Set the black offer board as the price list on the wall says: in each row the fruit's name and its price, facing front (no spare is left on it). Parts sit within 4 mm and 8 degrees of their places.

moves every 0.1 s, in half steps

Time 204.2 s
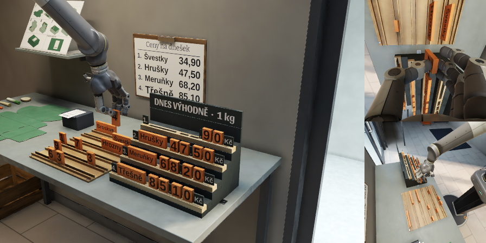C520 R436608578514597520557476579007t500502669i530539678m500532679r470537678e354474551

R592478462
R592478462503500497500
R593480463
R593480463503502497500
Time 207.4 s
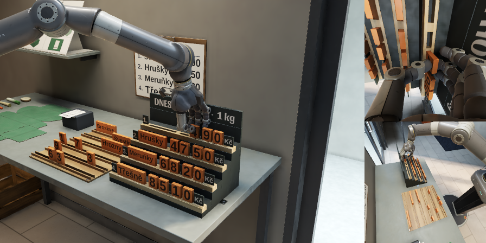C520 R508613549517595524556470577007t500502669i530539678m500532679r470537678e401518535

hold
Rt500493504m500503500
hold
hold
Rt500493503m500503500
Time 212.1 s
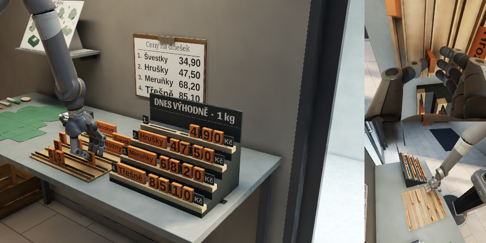C520 R408648572510598514558483580020t500493673i530539678m500536678r470537678e374486549

hold
hold
hold
Rt500507496m500498501
hold
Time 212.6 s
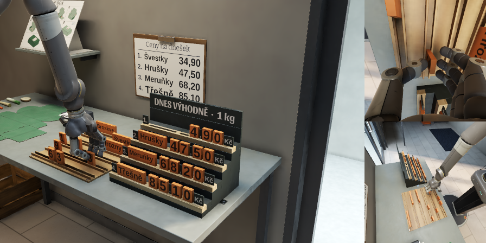C520 R408648572510598514558483580020t500494673i530539678m500536678r470537678e374486548

Rt500507496
Rt500505498m500497500
Rm500496500
Rt500502499
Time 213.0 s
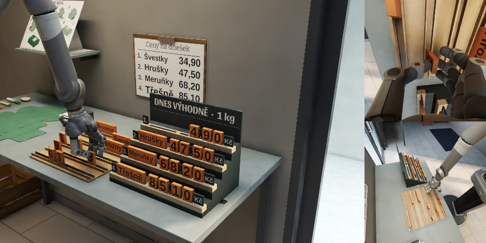C520 R408648572510598514558483580009t500501669i530539678m500534679r470537678e374486548

Rm500496499
Rm500495499
hold
Rt500501500
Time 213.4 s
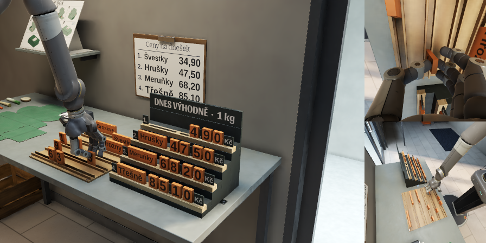C520 R408648572510598514558483580008t500501669i530539678m500532679r470537678e374486548

hold
hold
R500484500
R500464500
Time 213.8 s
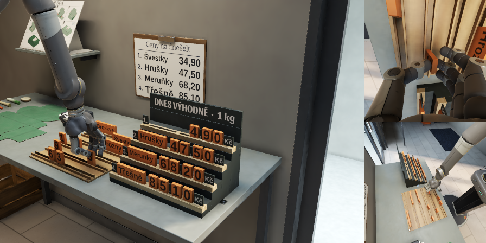C520 R408647572510598514558483580008t500501669i530539678m500532679r470537678e373485549

R500442500e434462524
R504426498e420456522
R514420498500500500500e424458513
R530422493e442468503
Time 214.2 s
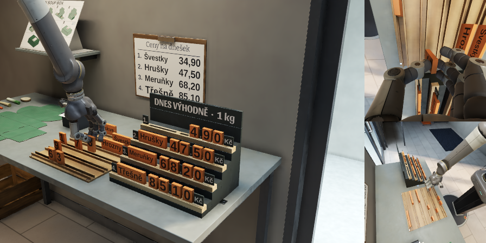C520 R410630572511598515558482580008t500501669i530539678m500532679r470537678e358476552

R549432491500500500500e463478495
R563440488501500497500e483490492
R577448484
R585452485502500499500
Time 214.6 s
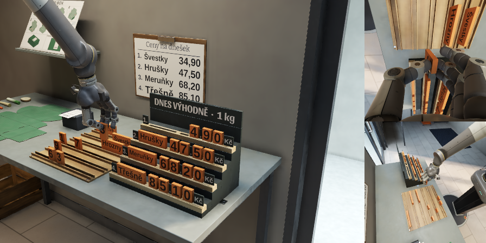C520 R425616569512598516557480579008t500501669i530539678m500532679r470537678e353473550

R591460482504500498500
R593464481
R594466483503500497500
R594468483505500496500
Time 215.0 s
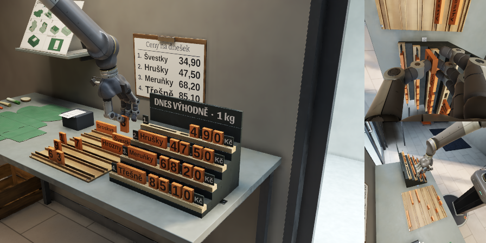C520 R446608565513597518557478579008t500501669i530539678m500532679r470537678e360476549

R595470482505500496500
R595470480505500496500
R595470482505500496500
R594470483505502496500e548536495
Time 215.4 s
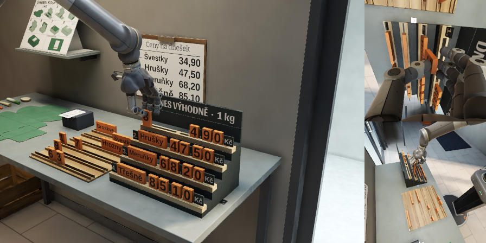C520 R467601561515597521556474578008t500501669i530539678m500532679r470537678e371483546

R594472483e550540494
R595476482505500496500e556544487
R597484481
R593494481503500497500
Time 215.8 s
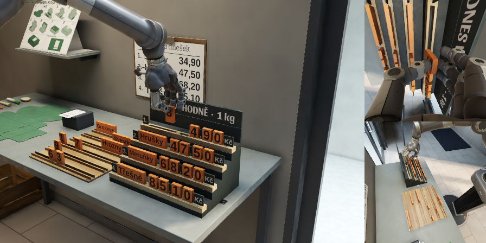C520 R488597557516596523556472578008t500501669i530539678m500532679r470537678e383493544

R576514487503500497500
R553530491
R529538495
R510536498
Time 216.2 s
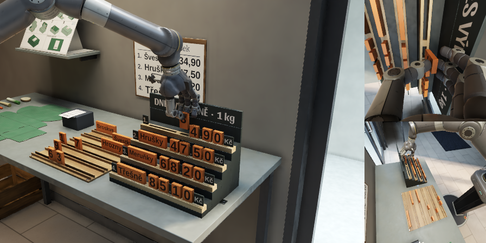C520 R499604556517596524556471577008t500501669i530539678m500532679r470537678e393505541

R500522500
hold
hold
hold
hold
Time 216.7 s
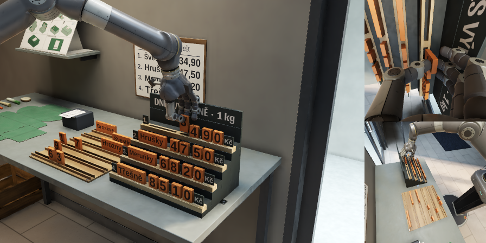C520 R499605556518595524556470577008t500501669i530539678m500532679r470537678e393506541

R501506502498502501500
R501512502497502503500
R501516502
R502516499
